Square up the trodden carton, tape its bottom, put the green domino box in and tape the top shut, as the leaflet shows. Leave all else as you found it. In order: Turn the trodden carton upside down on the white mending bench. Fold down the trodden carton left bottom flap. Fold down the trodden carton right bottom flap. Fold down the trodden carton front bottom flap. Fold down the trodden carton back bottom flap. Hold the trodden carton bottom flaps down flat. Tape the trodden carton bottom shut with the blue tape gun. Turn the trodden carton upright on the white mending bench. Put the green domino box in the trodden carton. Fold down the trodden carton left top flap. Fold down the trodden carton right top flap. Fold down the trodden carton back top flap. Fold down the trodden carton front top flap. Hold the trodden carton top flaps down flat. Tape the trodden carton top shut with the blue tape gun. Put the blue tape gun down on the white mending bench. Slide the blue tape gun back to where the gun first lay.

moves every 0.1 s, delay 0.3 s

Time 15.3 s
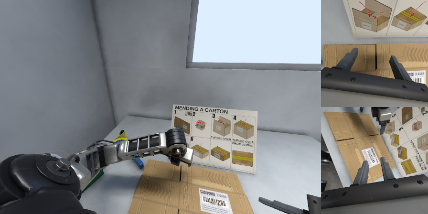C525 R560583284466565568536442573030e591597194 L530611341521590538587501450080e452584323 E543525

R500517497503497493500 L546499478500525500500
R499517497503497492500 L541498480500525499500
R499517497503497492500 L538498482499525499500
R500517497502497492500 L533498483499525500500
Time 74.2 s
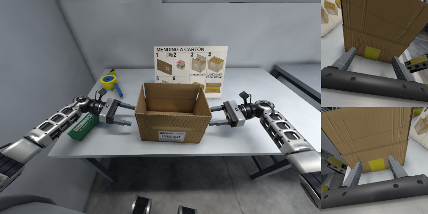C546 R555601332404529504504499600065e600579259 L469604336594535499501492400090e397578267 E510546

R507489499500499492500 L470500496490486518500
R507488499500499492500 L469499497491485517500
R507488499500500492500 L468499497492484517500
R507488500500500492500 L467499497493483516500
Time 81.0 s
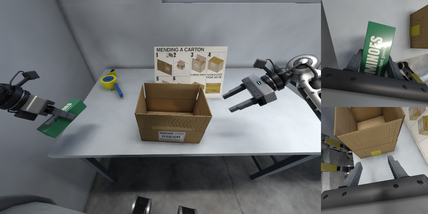C546 R568580332429571504505500600065e612562261 L418580320539587530588473461053e379501241 E510546

L541487504502517497500
L532492503502513499500
L529493503502511499500
L529494504503511499500e508578534
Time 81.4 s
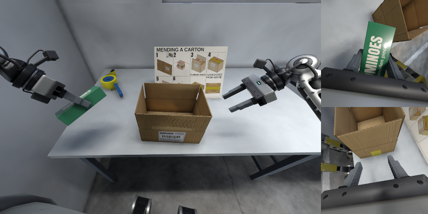C546 R568580332430571504505500600065e612562261 L442568321558580514567464435053e376515252 E510546

L533495506503512500500e521575543
L539494506504513501500e531556549
L543495506505515502500e536537550
L550496507506517504500e541521553
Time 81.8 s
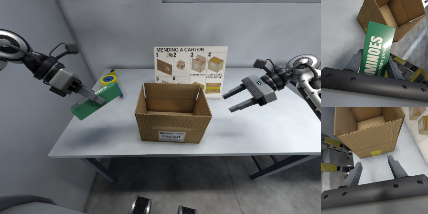C546 R568580332430571504505500600065e612562261 L455566323560579507554466423053e380544267 E510546

L559497509507519505500e551512557
L563498510508520507500
L563499510509519508500
L563501511510518509500
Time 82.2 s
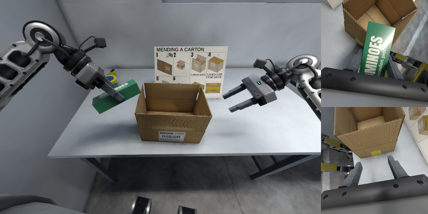C546 R568580332430571504505500600065e612562261 L474564326557582499536474410053e398555290 E510546

L562502511510517509500
L562503512510516509500
L557503512509514509500
L536502508506509506500
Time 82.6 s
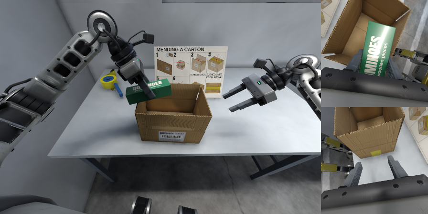C546 R568580332430571504505500600065e612562261 L501564330545589495511489401053e425552308 E510546

L513501503
L500500501
hold
L500503500
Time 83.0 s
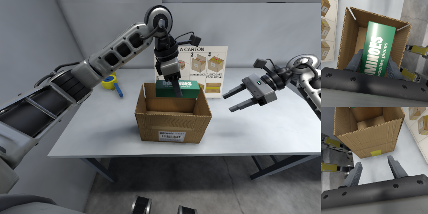C546 R568580332429571504505500600065e611562261 L520565334533594498495500400053e441547313 E510546

L499518500500500498500
L498534500500499497500
L498543500499499497500
L499545500
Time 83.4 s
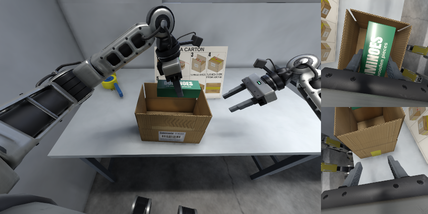C546 R568580332429571504505500600065e612562261 L520567334534594499495500400053e440549313 E510546

L499546500
L500547500
L500547500
L500546500
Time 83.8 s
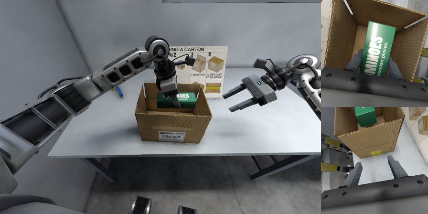C546 R568580332429571504505500600065e612562261 L520585334537593498496500400053e436559309 E510546

L500544500e499520488
L499540500e501519489
L500530499e501513492
L500518499
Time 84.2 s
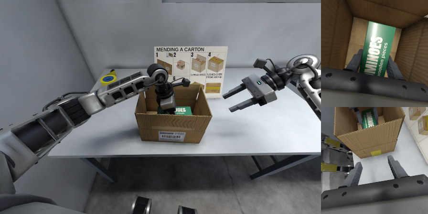C546 R568580332430571504505500600065e612562261 L520605334537593498496500400053e435567304 E510546

L500509499
L499507498
hold
hold
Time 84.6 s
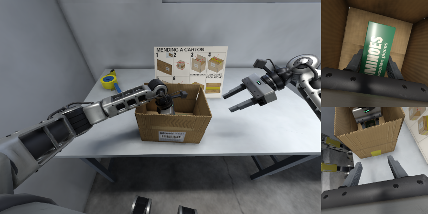C546 R568580332429571504505500600065e612562261 L520616335538593499496501400053e435571302 E510546

R498500501500500500515 L499503497499500501540
R495500501 L499499497499500501540
R494500501 L499479497499500500540
R494499501 L499456498499500500526
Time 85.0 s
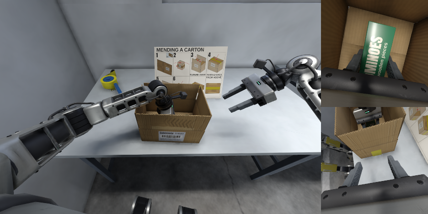C546 R568580332429571504505500600065e612563261 L520616335538593499496501400053e435571302 E510546

R495499500 L500439501
R495500500 L500437499
R495501500 L500438500
R494500500 L500439500
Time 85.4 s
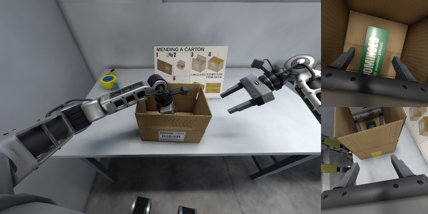C546 R566580332429571504505500600080e611563261 L520604334538593499496500400110e435565306 E510546

R495500500 L498445500498495502500
R495500501 L496453500496489504500
R494500501 L493469501494483507500
R494500500 L490484502494480508500e502476506
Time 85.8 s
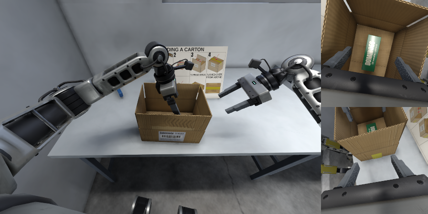C546 R564580332430571504505500600080e611563262 L520581334538593499496500400110e437556310 E510546

R495500500 L488492503494478508500e493475504
R495500500 L485494505494476508500e493477503
R495500501 L485496505494476507500e494479502
R495501501 L484498506495476507500e494483501
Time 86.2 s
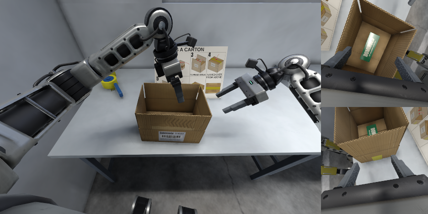C546 R561580332429571504505500600080e610564262 L516566335528596500523493403110e438542314 E510546

R495500501 L483500506496476507500e493486500
R495500500 L483502506497476507500e490485499
R494500500500499500500 L482502507497475506500e491487499
R494500500 L482503507497475505500e493494499
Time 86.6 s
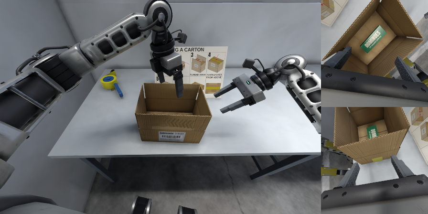C546 R560580332429571504505500600080e609564263 L510564337519598500552489415110e436537314 E510546

R495500501 L481505507497476505500e491492499
R495500501 L481506507498476505500e490491498
R494500500 L480506507499475505500e490495498
R494501500 L480508507499475504500e490500498
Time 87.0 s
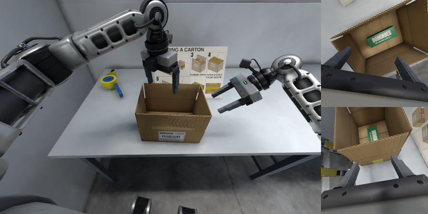C546 R557580332429571503505500600080e609564264 L503565340510599500580492441110e433532314 E510546

R495501500 L480509507499475504500e490502498
R496500501 L481508507499477504500e491502498
R497500500 L488505504500485502500e494501498
R499500500 L495502502
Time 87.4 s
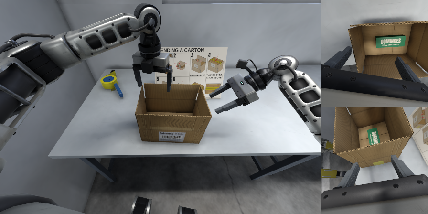C546 R555581333429571503505500600080e608565264 L493569343503600500598497478110e428530313 E510546

hold
hold
hold
hold
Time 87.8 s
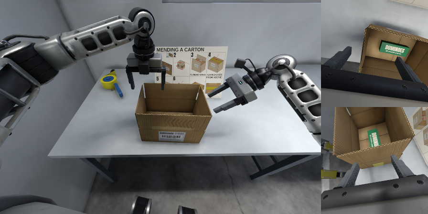C546 R554580333429571503504500600080e607565264 L489570344500600500600500496110e426530312 E510546

R499500501 L501500500
R498501501 L502503500
R495509501 L504521500
R491517501 L508538500
R483514501 L519531500
R476505501 L529512499
